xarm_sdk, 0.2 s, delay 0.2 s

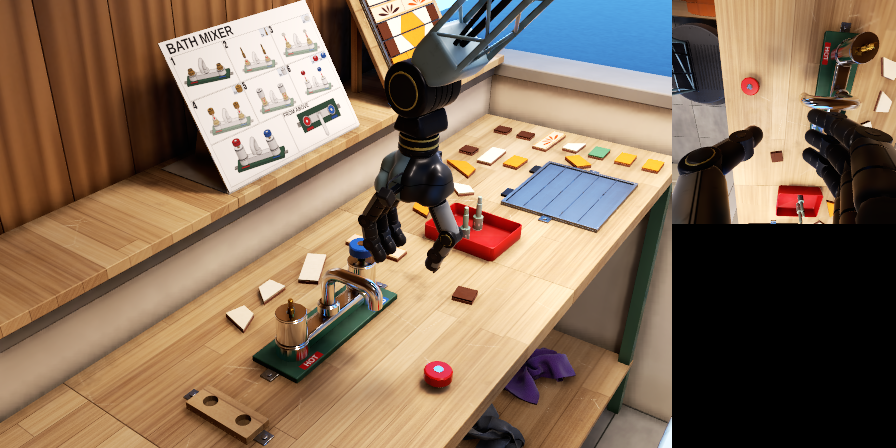R 614 -92 200, 3 0 -100, 100 -1 3, 57, tips 0 -41 176, 30 39 178, 0 39 179, -30 39 178. Camera 111 793 820, 52 -70 -49, -81 -59 -2
arm.set_servo_cartesian([613.6, -92.2, 200.4, 178.2, 0.3, 89.3])
arm.set_gripper_position(316)
arm.move_thumb(0.0, -40.8, 176.0)
arm.move_index(30.3, 39.1, 178.3)
arm.move_middle(0.0, 39.1, 178.6)
arm.move_ring(-30.3, 38.8, 178.2)

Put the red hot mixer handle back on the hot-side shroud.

arm.set_servo_cartesian([540.8, -55.0, 135.1, 178.8, 0.1, 89.3])
arm.set_gripper_position(317)
arm.move_thumb(0.0, -41.2, 176.1)
arm.move_index(30.3, 39.3, 178.3)
arm.move_middle(0.0, 39.3, 178.6)
arm.move_ring(-30.3, 39.0, 178.2)
